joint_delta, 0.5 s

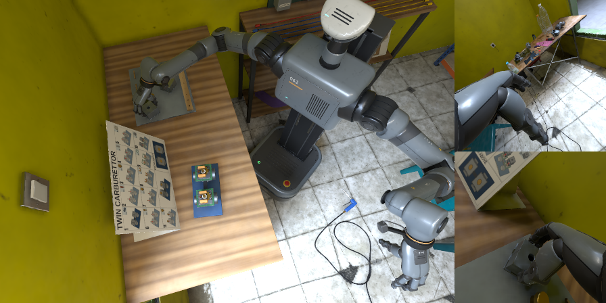R joints -13 64 17 98 65 -60 2, 486 -596 42, -1 0 -100, 99 -11 -1, 57, tips 16 7 123, 27 80 124, 6 80 124, -13 41 61. L joints -14 71 34 130 51 -104 64, 423 509 239, 1 0 -100, -64 -77 0, 96, tips 17 13 122, 29 -106 123, 6 -107 125, -18 -107 121. Torso joints 605. Base. Camera 710 148 1064, -27 -28 -92, -65 75 -3

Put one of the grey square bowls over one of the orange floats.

R497521535521521464511485t501519499i499490499m500491498r500501496 L499499501500500500499500 B500500500
